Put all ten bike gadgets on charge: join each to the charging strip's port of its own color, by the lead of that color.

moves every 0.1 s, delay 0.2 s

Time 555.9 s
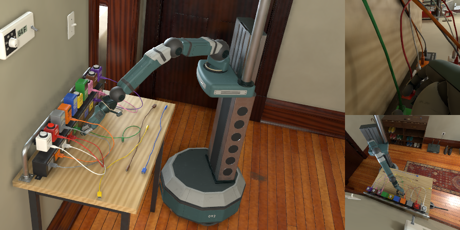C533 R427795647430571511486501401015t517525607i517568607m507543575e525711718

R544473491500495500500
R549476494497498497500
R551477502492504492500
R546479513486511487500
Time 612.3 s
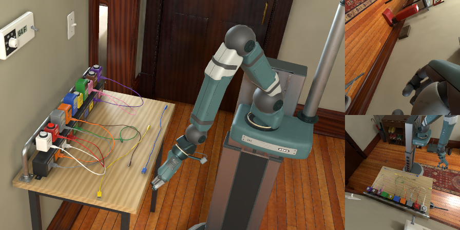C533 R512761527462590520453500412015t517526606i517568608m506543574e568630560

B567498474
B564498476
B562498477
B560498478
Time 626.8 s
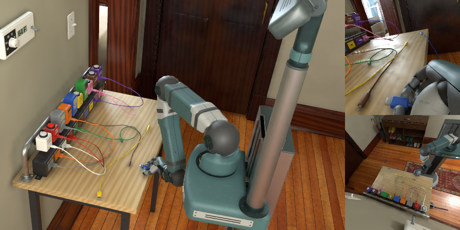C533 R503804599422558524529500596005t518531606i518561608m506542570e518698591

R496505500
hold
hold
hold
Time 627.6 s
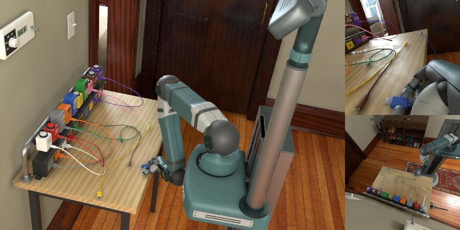C533 R503804600422558524529500596005t518532606i518561608m506542570e518697592

R496503499m500500497
R495498499m500500497
R493489499m500500497
R489475499500497501500t500509496i501491496m500501498
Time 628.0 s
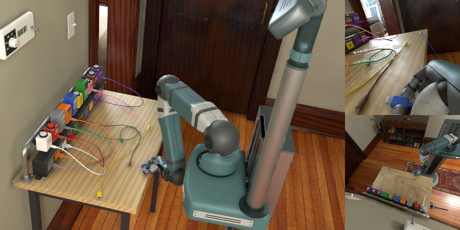C533 R503804600422558524529500596004t518533606i518561607m506543567e518697592

R484464500500496500500t500505498i501494498m500501498
R479458502500495500500i501495498
R475456504500494499500m500501499
R472456507500494498500t501506497i501494497
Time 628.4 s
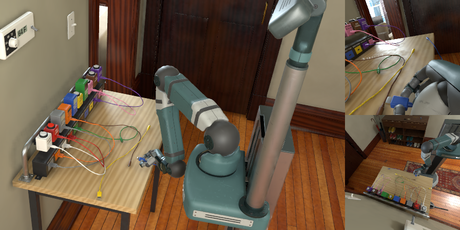C533 R498793600421558520525501597005t518533606i518561608m506544564e516686590

R470457510499493497500t501507496i501493496
R468458513499493496500t501508496i502492496
R468462518499494495500t500506497i501493497m500500499
R471471527500496495500t500505498i501495498
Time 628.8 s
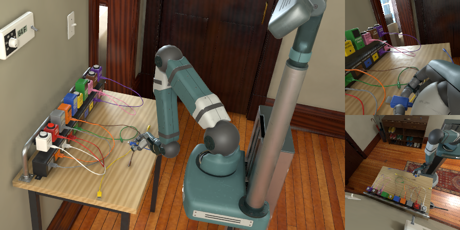C533 R486774603422561513517501599005t518533606i518561608m506545563e515662581

R477483537499499496500
R486498545499501496500
R494509547499503496500t501506497i501494497
R498515548500504497500t501507496i501493496
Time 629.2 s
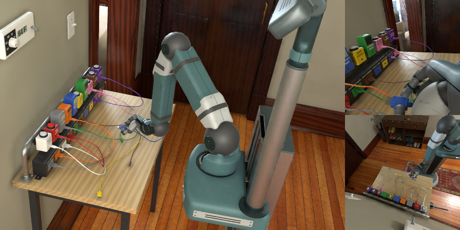C533 R475764615425566509513501599005t518533606i518561608m506545562e519646572

R500517549500504497500t500508496i501492496
R501517549500504497500t500510495i501491495
R501517548500504497500t501511495i502490495
R501516545500503498500t501511495
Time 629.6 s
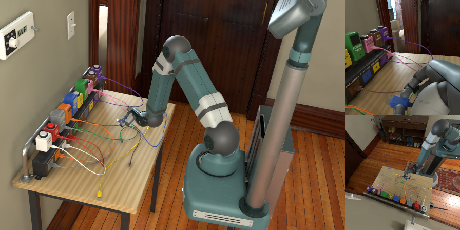C533 R472770634429569512518500598005t518533606i518561608m506545562e521651578

R501514540500503498500
R501511529
R502507518500501499500
R502503508
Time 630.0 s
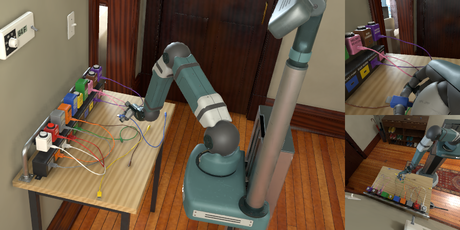C533 R471776652432571515521500598005t518533606i519561608m506545562e522660584

Rt500507497i500493497
R501501500500500500500t500504498i500495498
hold
hold
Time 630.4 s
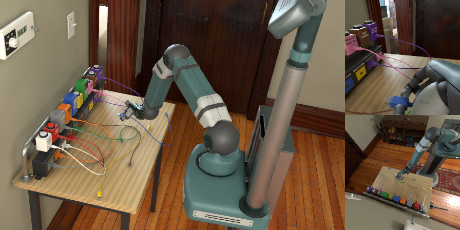C533 R472777655432572515522500598005t518533606i518561608m506545562e522663586

Rt500505498
hold
hold
R500500500e502497497
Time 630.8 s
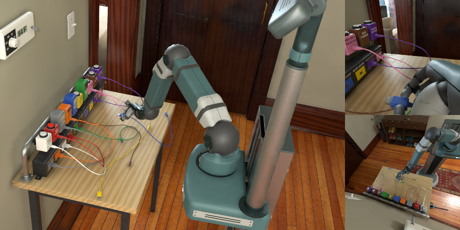C533 R472777655432572515522500598005t518533606i518561608m506545562e522663586

Re503498495
Re503499494
Re503499494
Re504499493
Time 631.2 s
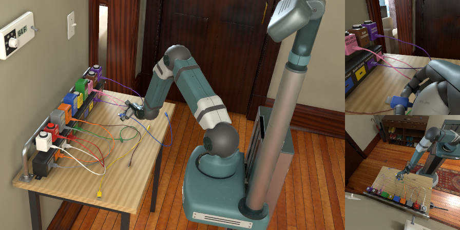C533 R472777655432572515522500598005t518533606i518561608m506545562e523663585

Re504500492
Re505501491
Re505501490
Re505502490
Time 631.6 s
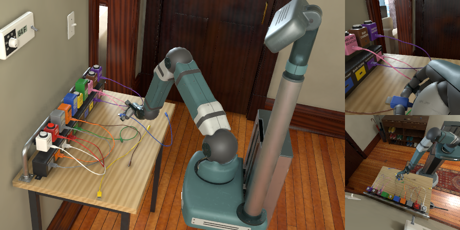C533 R472777655432572515522500598005t518533606i518561608m506545562e524664583

Re505502490
Re506503489
Re506504488
Re506504488
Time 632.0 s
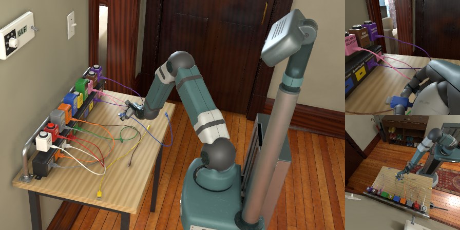C533 R472777655432572515522500598005t518533606i518561608m506545562e526666580

Re506504488
Re506505488
Re506506488
Re506506488
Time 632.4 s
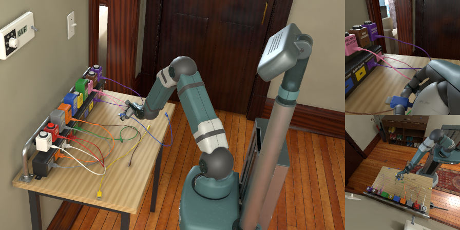C533 R472777655432572515522500598005t518533606i518561608m506545562e528669576

Re506506488
Re505505490
Re504504492
R500502500
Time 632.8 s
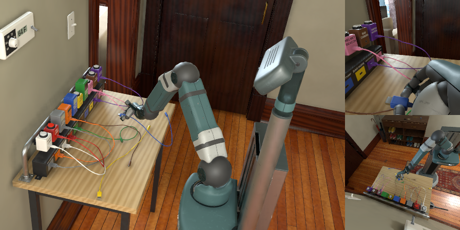C533 R472776655432572515522500598005t518533606i518561608m506545562e530672572

Re502502496
hold
hold
hold
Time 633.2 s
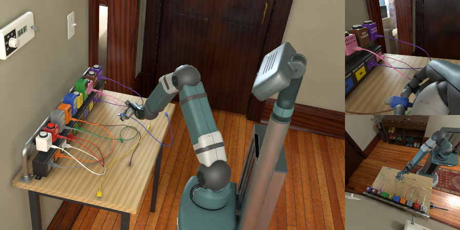C533 R472777655432572515522500598005t518533606i518561608m506545562e531674570

hold
R496504504500500501500
R490508509
R481516518501500503500
R474521526501501504500
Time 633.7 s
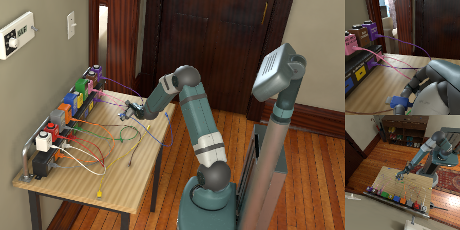C533 R471777656432572515522500598005t518533606i518561608m506545562e531675570

R470525531501501505500i501495497
R468526532501501506500t500506497i501494497
R467526531501501506500t501508496i502493496
R467525530501500505500t501509496i502492496
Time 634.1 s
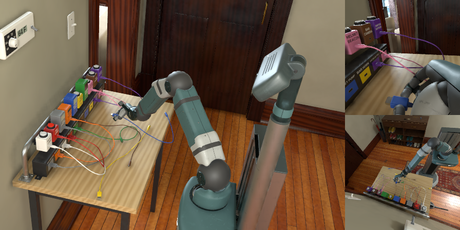C533 R461784665429568516522501597005t518533606i518561608m506545562e525686578

R468521526501500504500t501510495i502491495
R469517521501499503500t501511495i501490495
R471512516501498502500
R473509512501498501500
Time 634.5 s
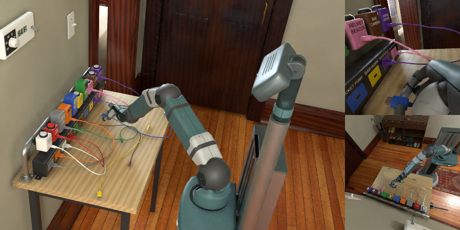C533 R447794676424563516523502597005t518533606i519560608m506545562e518704584

R478506508501498501500
R484505505
R491503503t501509495i502491495
R497501501500500500500t500506497i501494497
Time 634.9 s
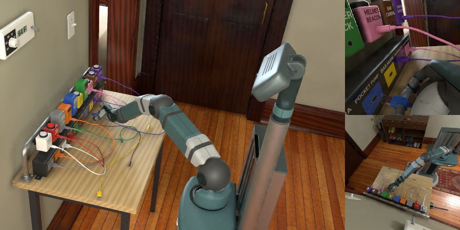C533 R435798681423562514520502598005t518533606i518561608m506545562e513717586

Rt500505498i501495498
hold
hold
hold
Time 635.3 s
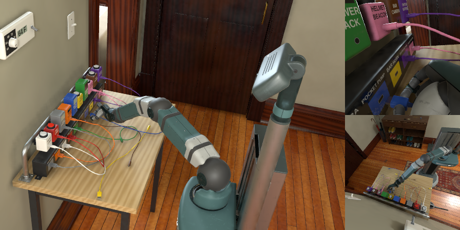C533 R433798681423562514519502598005t518533606i518561608m506545562e513719586

R497501501500500500500
R494502502
R493502502
R494501501500499500500
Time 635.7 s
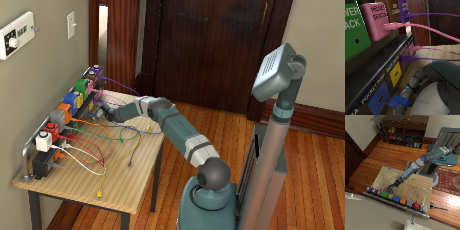C533 R433798682422562514519502598005t518533606i518561608m506545562e512720586

R495499500
R497498500
R497498500
R497498499i501494497
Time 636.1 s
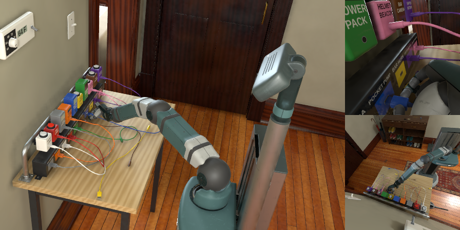C533 R430798682422562513518502598005t518533606i518561608m506545562e512722586

Rt501506497
Rt501507497i501492496
Rt501509496i501491496
R499501500t502510495i502490495
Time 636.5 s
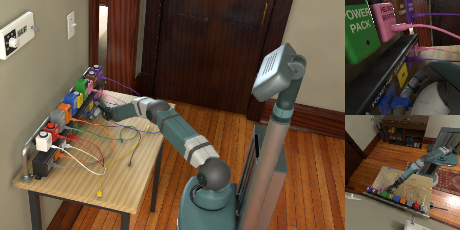C533 R429797682422562513518502598005t517533606i518561608m506545562e511722586

Rt502514493i503487493m500500501
Rt503521488i504480488
Rt503524485i504477484
R497500499
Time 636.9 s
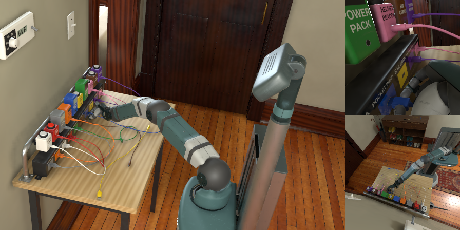C533 R429797682422562513518502598005t517533606i519561608m506545562e511722586

R496501499t504525484
R494501499500499500500
R492501500
R492501500
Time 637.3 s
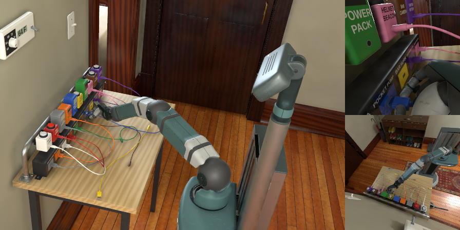C533 R429797682422561513518502598004t516534606i519561608m506545563e511722586

R493501500
hold
hold
hold
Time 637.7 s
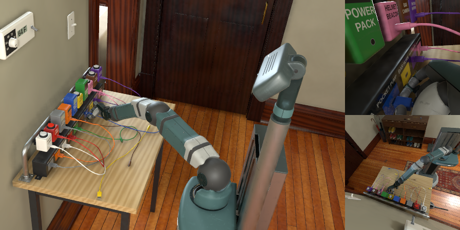C533 R427797682422561512517502598004t516534606i519561609m506545563e511724586

Rt505521487i504478485m500500499
Rt504517490i503482489
Rt503513493i502485492
Rt503511495i502488494
Rt503509495i502489494
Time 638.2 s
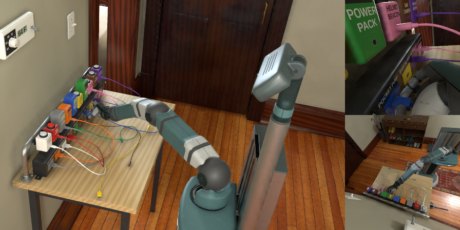C533 R427797682422561512517502598004t516534606i518561609m506545562e511724586

Rt503508496i502490495
Ri502491496
Rt503514493i503486492m500500502
Rt504521488i504479486
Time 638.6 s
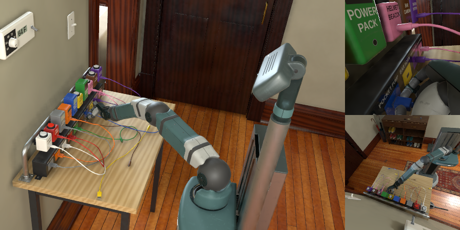C533 R427797682422561512517502598005t516533606i518561609m506545562e511724586

Rt505525485i505476483
R497500499
Rm501500500
Rt505524484
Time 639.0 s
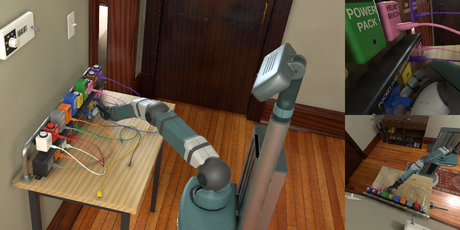C533 R427797682422561512517502598004t516534606i519561609m506545563e511724586

Rm500500499
hold
R497501499
R495501499
